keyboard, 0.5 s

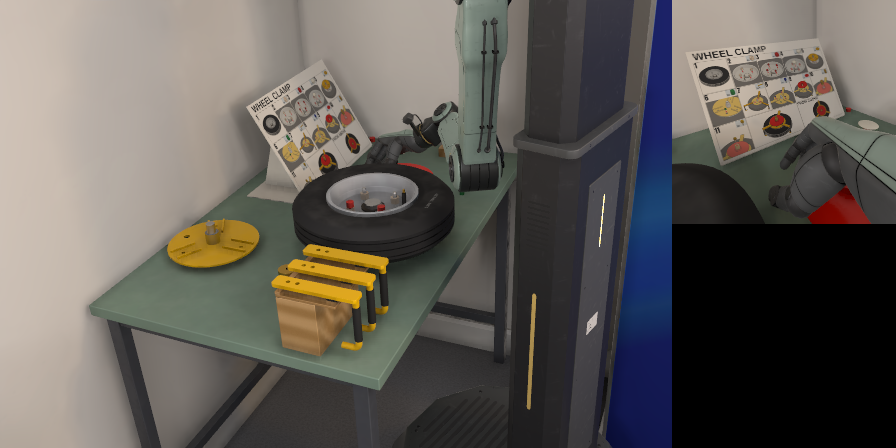R 26 849 1843, -62 74 -26, -38 0 93, 16, tips 20 32 149, 20 81 150, 8 53 90, -13 49 80. Base. Camera 1647, -4 47 88, 100 8 0

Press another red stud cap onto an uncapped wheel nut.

> f8 x1
